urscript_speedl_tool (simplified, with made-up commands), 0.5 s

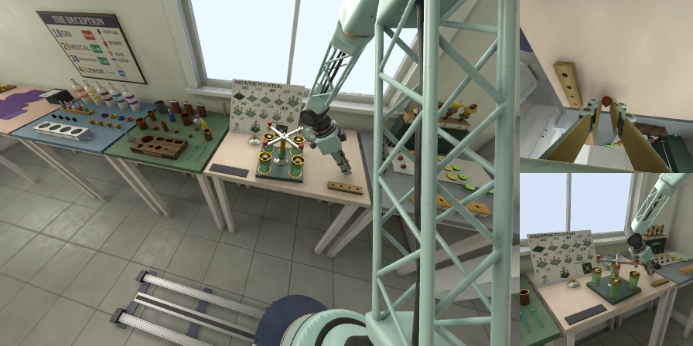R 417 613 570, 60 78 -17, 28 0 96, 20. Base. Camera 659, 0 75 66, 100 0 0

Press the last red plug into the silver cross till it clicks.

speedl(in_tool([0.036, 0.031, -0.185, 0.13, 0.92, 0.27]), a=5)
rq_move(255)
set_base([0.000, 0.000, 0.000])
